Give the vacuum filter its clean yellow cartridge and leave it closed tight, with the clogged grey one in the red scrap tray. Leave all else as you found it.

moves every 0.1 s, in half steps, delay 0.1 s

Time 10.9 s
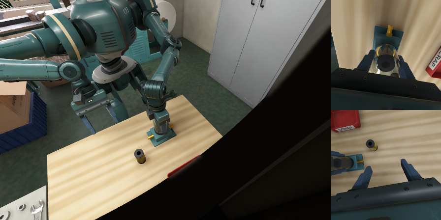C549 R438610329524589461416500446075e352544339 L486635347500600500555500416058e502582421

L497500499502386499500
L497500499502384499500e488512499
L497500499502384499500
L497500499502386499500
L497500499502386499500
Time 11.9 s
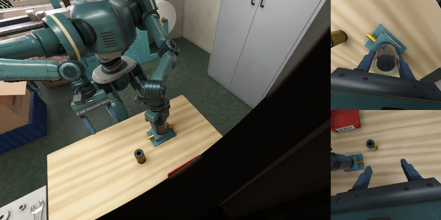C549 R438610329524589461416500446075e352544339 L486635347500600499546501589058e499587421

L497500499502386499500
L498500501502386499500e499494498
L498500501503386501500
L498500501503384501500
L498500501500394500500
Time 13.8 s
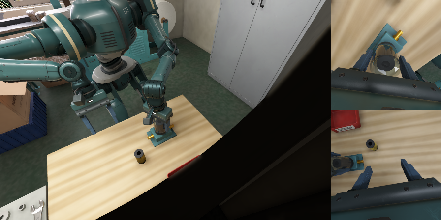C549 R438610329524589461416500446075e352544339 L486635347500600499417500556068e498587421

L500500500501572502500
L501502502500598500500
L501502502500608500500
L500500500500612500500
L500498500500612500500
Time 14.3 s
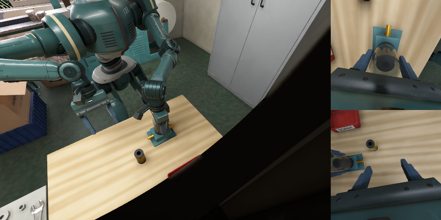C549 R438610329524589461416500446075e352544339 L486635347500600500468500595068e500585421

L500500500500614500500
L500500500500614500500
L500500500501614502500
L500500500501612502500
L499500498498612501500e504496500
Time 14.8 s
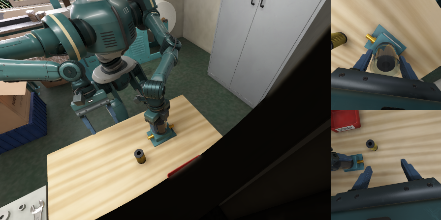C549 R438610329524589461416500446075e352544339 L486635347500600501566499575068e501582421

L500500500498614501500
L500500500500614500500
L502498499500612500500
L500498500500612500500
L500500500501612502500
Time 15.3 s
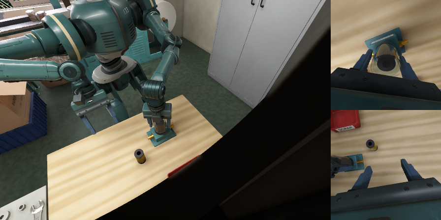C549 R438610329524589461416500446075e352544339 L486635347500600500598500481068e503580421

L500500500501614502500
L500500500500614500500
L500500500500614500500e501500502
L500500500500614500500
L500500500501608502500
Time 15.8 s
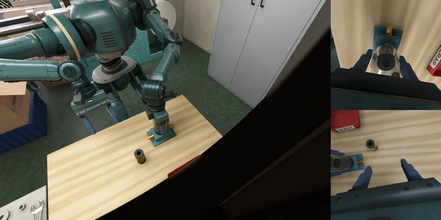C549 R438610329524589461416500446075e352544339 L486635347501600500533500406068e503578420

L502500499500600500500
L500500500500568500500
L500500500
hold
L500500500500500500484
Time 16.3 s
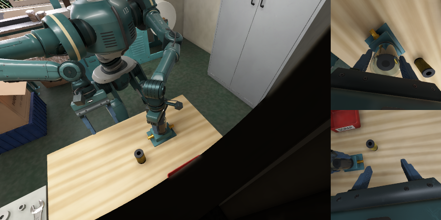C549 R438610329524589461416500446075e352544339 L486635347500600500464500407068e504577420

hold
hold
hold
L499500498500496500500
L499500498500462500500
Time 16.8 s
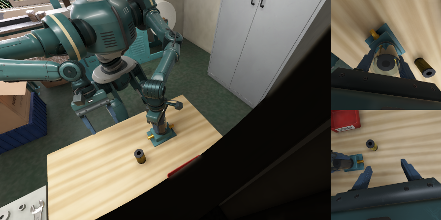C549 R438610329524589461416500446075e352544339 L486635347500600500464500407059e504577420

L499500498500418500492
L500500500500394500500
L500500500500388500500
L500500500500386500500
L500500500500386500500e496512502
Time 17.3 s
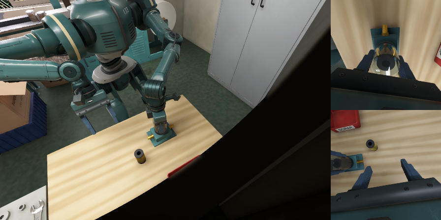C549 R438610328524589461416500446075e352544339 L486635347500600500533500406058e503577420

L500500500499386498500
L500500500499388498500
L500500500499386498500
L500500500501386497500
L498500501502388499500
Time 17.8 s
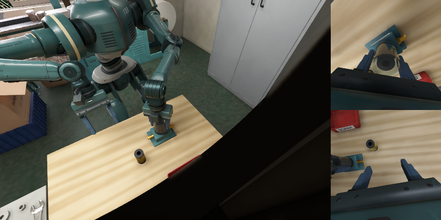C549 R438610328524589461416500446075e352544339 L486635347500600500598500481058e503580421

L498500501502386499500
L498500501502386499500e491514500
L498500501502388499500
L498500501502388499500
L498500501502386499500
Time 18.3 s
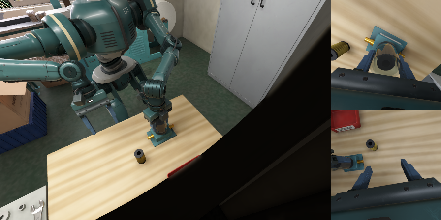C549 R438610329524589461416500446075e352544339 L486634347500600499566501575058e502583421

L498500501502386499500
L498500501502384499500
L498500501502386499500
L498500501503388501500
L498500501503386501500e483514497
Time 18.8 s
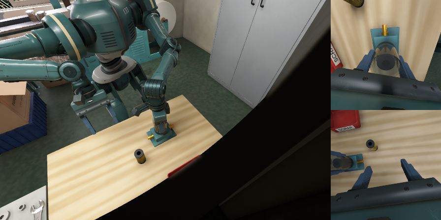C549 R438610329524589461416500446075e352544339 L486634347500600499468501595058e501585421

L497500499503390501500
L497500499503424501500
L497502499503468501500
hold
hold
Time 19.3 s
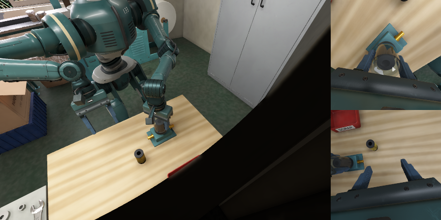C549 R438610329524589461416500446075e352544339 L486634347500600499412501547058e498588422

L500500500500500500500
hold
hold
hold
L499500498500500500510
hold
